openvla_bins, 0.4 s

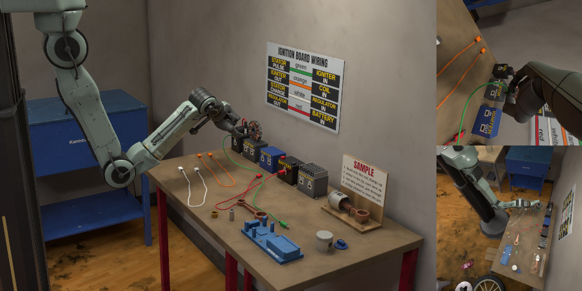R 72 -39 1854, 69 60 40, -18 -39 90, 0, tips 22 43 128, 26 70 131, 8 54 76, -13 51 67. Base. Camera 734, 0 -94 -35

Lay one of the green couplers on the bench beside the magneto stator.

112 160 195 127 76 108 0 128 128 128 128 128 128 128 128 128 128 128 128 128 128 128
